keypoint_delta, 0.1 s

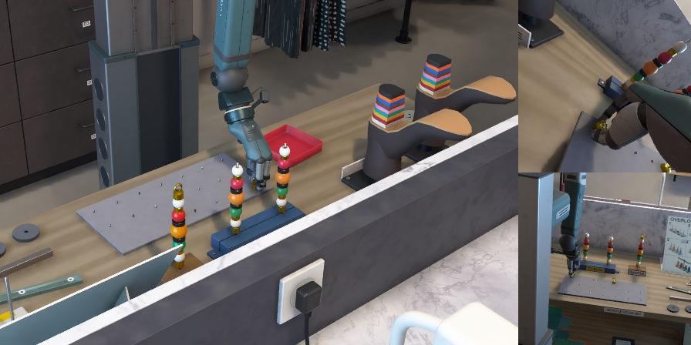R 35 1031 1567, 0 100 0, 46 0 -89, 6, tips 15 32 124, 15 61 125, 7 44 74. Base. Camera 1048, 2 54 84, 100 -4 0

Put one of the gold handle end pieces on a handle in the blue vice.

R505501504492500487489500499t501506499i501496499m500500498 B500500500
